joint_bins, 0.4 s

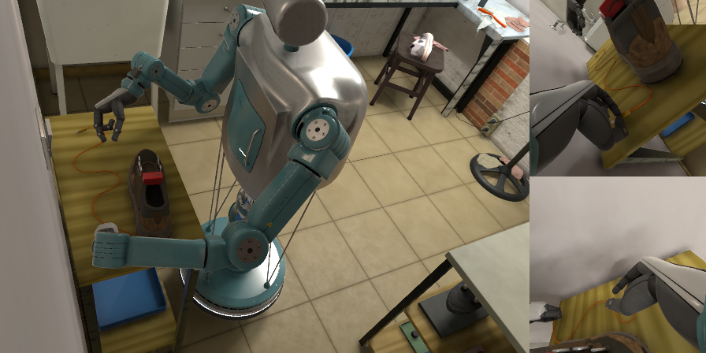R joints 18 8 -11 125 25 -84 76, 485 -79 151, 17 84 -52, 86 -38 -34, 5, tips 15 32 125, 15 61 126, 6 44 74. L joints 51 26 -33 65 76 -86 -73, 535 205 25, 1 0 -100, -3 100 0, 0, tips 18 -36 106, 19 -55 108, 6 -44 66. Torso joints 336. Base. Camera 605 781 1010, -42 -54 -73, -89 38 23

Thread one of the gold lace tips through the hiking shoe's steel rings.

127 122 131 122 127 126 122 15 128 128 128 128 128 128 128 128 128 127 121 135 117 121 123 122 0 128 128 128 128 128 128 128 128 128 157 128 128 128
